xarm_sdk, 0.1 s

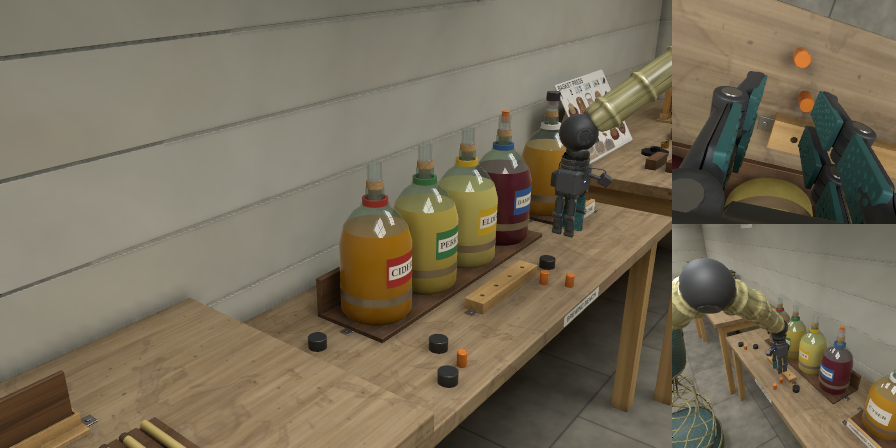R 615 -346 153, 2 0 -100, -8 100 0, 38. Base. Camera -131 1107 770, 69 -63 -36, -68 -73 -3
arm.set_servo_cartesian([614.8, -346.4, 152.8, -179.8, 1.2, -175.3])
arm.set_gripper_position(290)
base.move(0.0, 0.0, 0.0)

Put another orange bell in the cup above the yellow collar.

arm.set_servo_cartesian([596.6, -337.5, 107.4, -179.9, 0.7, -175.3])
